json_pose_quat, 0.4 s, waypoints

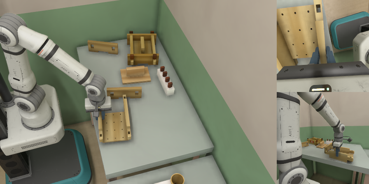R 350 -185 51, 0 1 -100, -98 19 0, 18. Base. Camera 250 -961 1152, 22 60 -77, 95 -31 3
{"arm": {"position": [0.350, -0.185, 0.051], "rotation": [0.003, -0.635, 0.773, 0.002], "gripper": 0.018}, "base": [0.000, 0.000, 0.000]}

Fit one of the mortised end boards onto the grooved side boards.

{"arm": {"position": [0.350, -0.185, 0.063], "gripper": 0.044}}
